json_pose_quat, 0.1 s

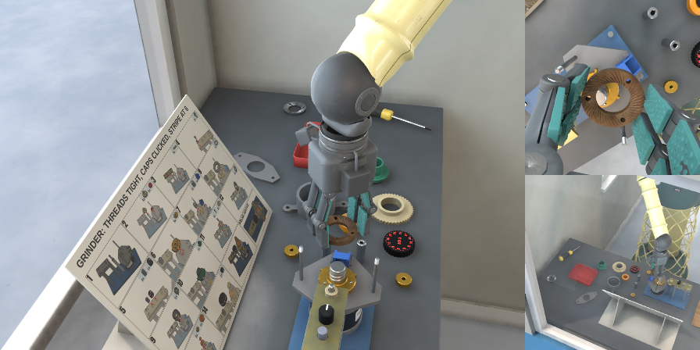R 821 -9 188, 0 0 -100, -89 -46 0, 55. Base. Camera 844 585 760, 11 -77 -63, -99 -11 -5
{"arm": {"position": [0.821, -0.009, 0.188], "rotation": [0.002, -0.854, 0.521, 0.001], "gripper": 0.055}, "base": [0.000, 0.000, 0.000]}

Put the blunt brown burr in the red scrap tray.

{"arm": {"position": [0.824, -0.059, 0.180], "rotation": [0.000, -0.870, 0.493, 0.002], "gripper": 0.045}}
